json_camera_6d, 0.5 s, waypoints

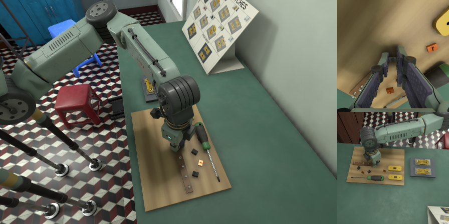R 28 107 561, 2 59 81, 54 -69 48, 13. Camera 552, -2 -59 -81
{"arm": {"position": [0.028, 0.107, 0.561], "rotation": [-0.839, -0.430, 0.334, 0.544, -0.687, 0.482], "gripper": 0.013}}

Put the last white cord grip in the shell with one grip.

{"arm": {"position": [0.022, 0.077, 0.544], "rotation": [-0.833, -0.436, 0.340, 0.552, -0.683, 0.479], "gripper": 0.009}}
